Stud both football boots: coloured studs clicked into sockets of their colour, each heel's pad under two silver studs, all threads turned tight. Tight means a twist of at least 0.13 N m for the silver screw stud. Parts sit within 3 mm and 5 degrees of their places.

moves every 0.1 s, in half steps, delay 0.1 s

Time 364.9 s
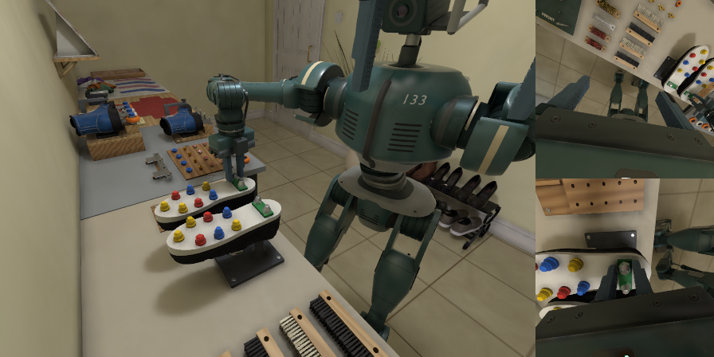C531 R477589402500600500565501576026e460547475 L533511308500600500426500568110e601481330

R500500500500396500500
R500500500500394500500e500496503
R500500500498394501500
R500500500498396501500
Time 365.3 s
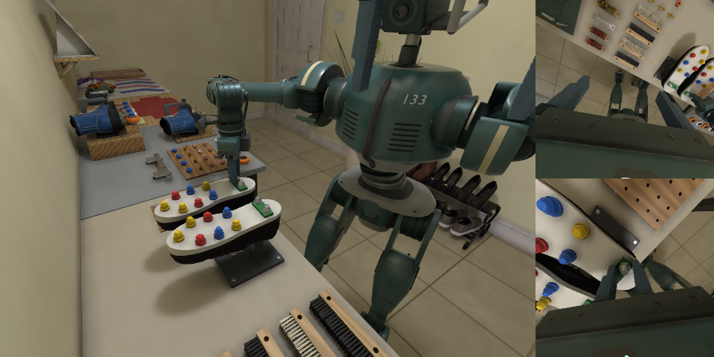C531 R477589402500600500491500600026e460547475 L533511308500600500426500568110e601480330

R500500500500394500500
R499500498500394500500
R500500500500396500500
R500500500498394501500
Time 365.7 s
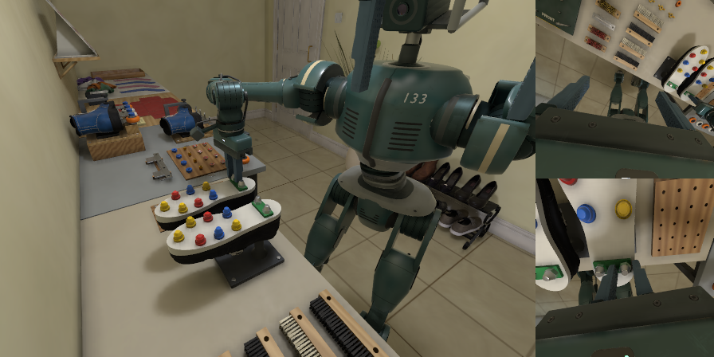C531 R477589402500600500422500563026e460548474 L533511308500600500426500568110e601480330

R500500500498394501500e500496500
R500500500500394500500
R500500500500396500500
R500500500500394500500
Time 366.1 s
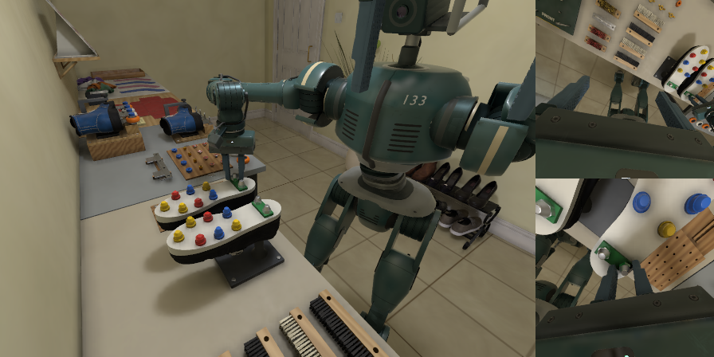C531 R477589402500600500401500488026e460548474 L533511308500600500426500568110e601481330

R500500500500394500500
R500500500500394500500
R500500500498394501500e501494502
R500500500497394500500
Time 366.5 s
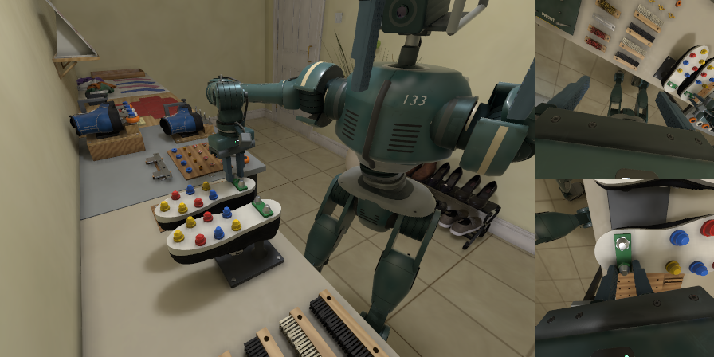C531 R477589402500600500440500420026e460548474 L533511308500600500426500568110e601481330

R500500500500394500500
R500500500500394500500
R500500500500394500500
R501500502500394500500
